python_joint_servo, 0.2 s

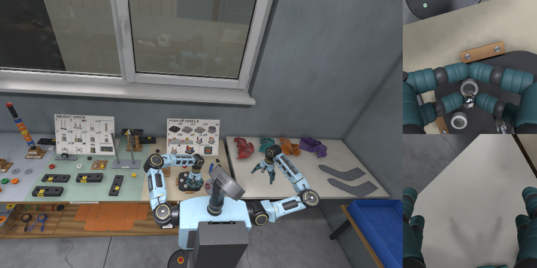R joints -21 99 43 113 -73 106 161, 378 -382 207, -1 0 -100, 65 76 -1, 112, tips 19 -66 131, 19 66 131, -19 66 131, -19 -66 131. L joints 106 20 -115 95 -64 79 141, 408 58 38, -23 6 -97, 26 97 0, 0, tips 19 6 109, 19 -8 108, -19 -15 109, -19 14 109. Torso joints 538. Base. Camera -457 186 1236, 76 -12 -64, -7 -99 10
right.servo_j([-0.373, 1.732, 0.750, 1.972, -1.278, 1.851, 2.803])
right.gripper.move(0.112)
right.move_thumb(0.019, -0.066, 0.131)
right.move_index(0.019, 0.066, 0.131)
right.move_middle(-0.019, 0.066, 0.131)
right.move_ring(-0.019, -0.066, 0.131)
left.servo_j([1.852, 0.348, -2.002, 1.660, -1.123, 1.373, 2.465])
left.gripper.move(0.000)
left.move_thumb(0.019, 0.006, 0.109)
left.move_index(0.019, -0.008, 0.108)
left.move_middle(-0.019, -0.015, 0.109)
left.move_ring(-0.019, 0.014, 0.109)
torso.move(0.538)
base.move(0.000, 0.000, 0.000)

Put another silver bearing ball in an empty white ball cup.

left.servo_j([1.833, 0.345, -2.015, 1.660, -1.141, 1.351, 2.467])
left.move_thumb(0.019, 0.004, 0.108)
left.move_index(0.019, -0.006, 0.107)
left.move_middle(-0.019, -0.012, 0.107)
left.move_ring(-0.019, 0.011, 0.107)
